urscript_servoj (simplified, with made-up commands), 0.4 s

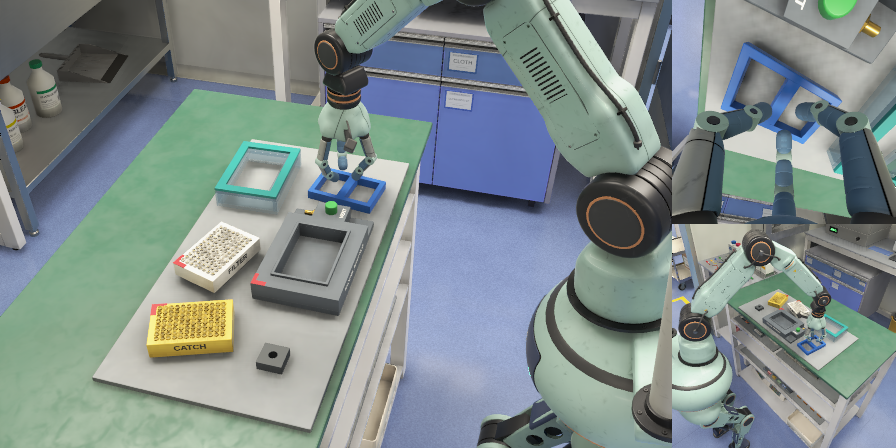R joints 28 31 98 5 44 -23, 444 -242 63, 0 0 -100, 99 -14 0, 28, tips 0 -23 146, 19 11 146, -19 11 146. Torso joints 273. Base. Camera 137 881 901, 21 -74 -64, -96 -27 -1
servoj([0.4841, 0.5467, 1.7082, 0.0900, 0.7638, -0.4046])
rq_move(204)
set_thumb([0.000, -0.023, 0.146])
set_index([0.019, 0.011, 0.146])
set_middle([-0.019, 0.011, 0.146])
set_torso([0.273])
set_base([0.000, 0.000, 0.0000])

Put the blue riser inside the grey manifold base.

servoj([0.4832, 0.5526, 1.7126, 0.0890, 0.7501, -0.4077])
rq_move(203)
set_middle([-0.020, 0.011, 0.146])
set_base([0.000, 0.000, -0.0001])
